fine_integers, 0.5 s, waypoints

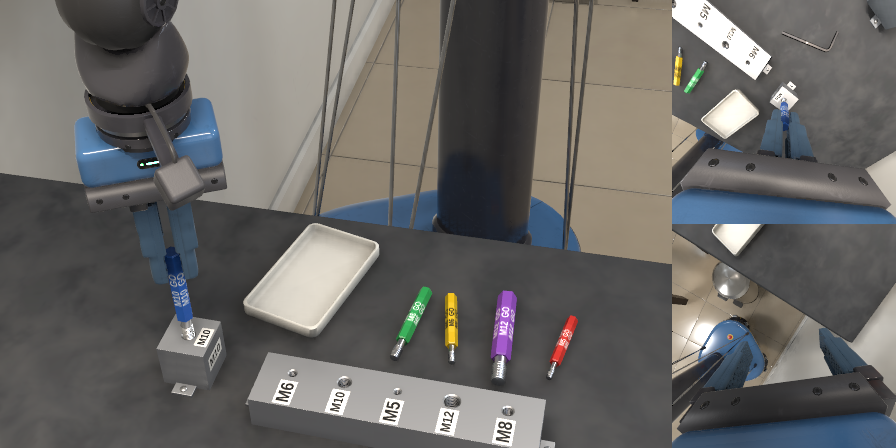R 518 93 1046, 14 22 -96, 96 -27 8, 94. L 677 377 972, 0 0 -100, 88 -48 0, 11. Camera 938 900 1470, -48 -60 -64, -75 66 -5
51819,9334,104612,-24016,-18441,-3843,9400,67662,37679,97244,26976,16062,-38,1113

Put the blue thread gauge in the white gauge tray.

51819,9337,104611,-24016,-18442,-3846,9400,67690,37694,97200,20925,23392,-50,0
